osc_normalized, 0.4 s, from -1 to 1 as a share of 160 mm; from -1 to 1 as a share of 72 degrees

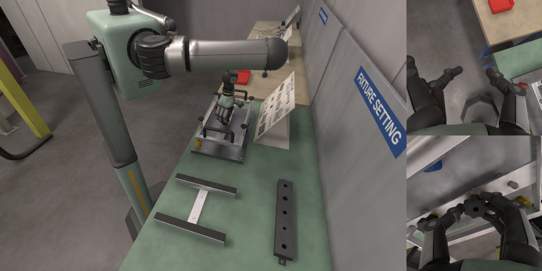R 426 -165 140, -3 0 -100, -96 -27 3, 39, tips 0 -27 144, 23 19 145, 0 30 147, -23 21 145. L 528 336 243, 57 14 -81, 26 -96 2, 44, tips 0 31 145, 23 -102 129, 0 -30 147, -23 -100 132. Base. Camera -150 -821 772, 41 63 -66, 83 -56 -2

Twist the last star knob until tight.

[-0.006, -0.004, -0.001, 0.001, -0.004, -0.701, 0.61, 0.000, 0.000, 0.000, 0.000, 0.000, 0.000, 0.000, 0.000, 0.000, 0.000, 0.000, 0.000, -0.001, -0.002, 0.001, 0.000, 0.000, 0.000, 0.31, 0.000, 0.000, 0.000, 0.000, 0.000, 0.000, 0.000, 0.000, 0.000, 0.000, 0.000, 0.000, 0.000, 0.000, 0.000]
